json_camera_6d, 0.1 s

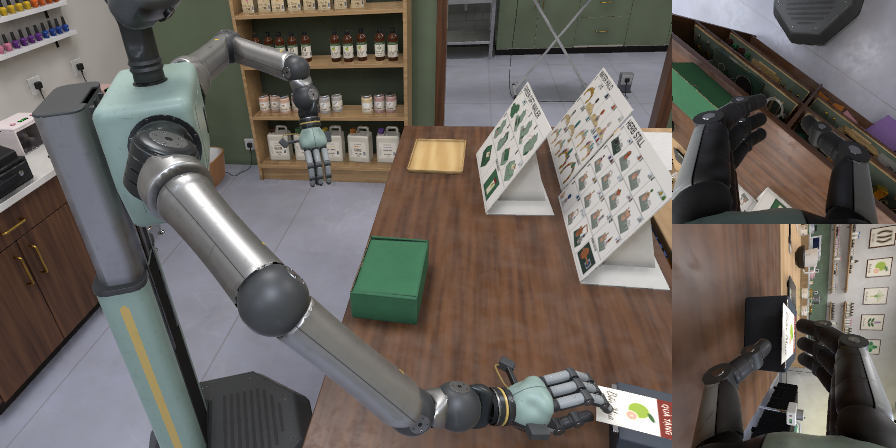R 420 302 852, 98 6 16, 13 -85 -51, 30, tips 0 -24 145, 23 22 146, 0 23 146, -23 23 146. L -49 -128 1474, 15 98 11, -16 -9 98, 40, tips 0 30 145, 23 -28 147, 0 -28 147, -23 -28 147. Base. Camera 819, -8 -85 -53
{"right": {"position": [0.420, 0.302, 0.852], "rotation": [-0.108, -0.524, 0.845, 0.135, -0.850, -0.510], "gripper": 0.030, "thumb": [0.000, -0.024, 0.145], "index": [0.023, 0.022, 0.146], "middle": [0.000, 0.023, 0.146], "ring": [-0.023, 0.023, 0.146]}, "left": {"position": [-0.049, -0.128, 1.474], "rotation": [-0.975, 0.167, -0.147, -0.163, -0.088, 0.983], "gripper": 0.040, "thumb": [0.000, 0.030, 0.145], "index": [0.023, -0.028, 0.147], "middle": [0.000, -0.028, 0.147], "ring": [-0.023, -0.028, 0.147]}, "base": [0.000, 0.000, 0.000]}

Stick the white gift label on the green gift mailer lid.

{"right": {"position": [0.425, 0.303, 0.851], "rotation": [-0.106, -0.524, 0.845, 0.137, -0.849, -0.510], "gripper": 0.030, "thumb": [0.000, -0.025, 0.145], "index": [0.023, 0.023, 0.146], "middle": [0.000, 0.023, 0.147], "ring": [-0.023, 0.023, 0.146]}, "left": {"position": [-0.049, -0.128, 1.474], "rotation": [-0.975, 0.167, -0.146, -0.163, -0.087, 0.983], "gripper": 0.039, "thumb": [0.000, 0.029, 0.145], "index": [0.023, -0.028, 0.147], "middle": [0.000, -0.028, 0.147], "ring": [-0.023, -0.028, 0.147]}, "base": [0.000, 0.000, 0.000]}
